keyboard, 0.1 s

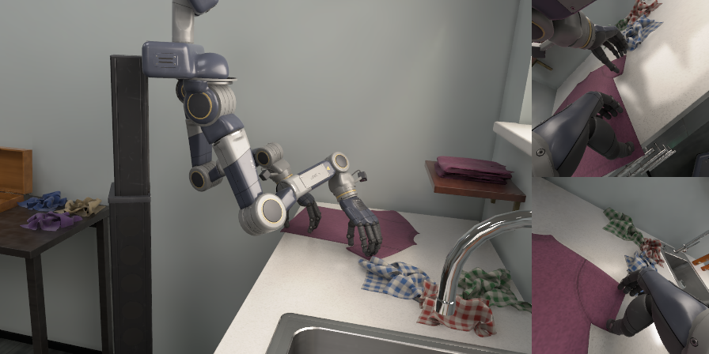R 293 507 1219, 0 100 0, 66 0 -75, 60, tips 15 9 124, 21 85 125, 4 84 125, -12 85 122, -28 87 109. L 125 507 1353, 0 100 0, -93 0 37, 60, tips 15 -10 124, 21 -84 126, 4 -84 125, -12 -85 122, -28 -87 109. Base. Camera 1442, 1 25 97, 100 -5 0

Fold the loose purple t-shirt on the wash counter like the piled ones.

L> f1
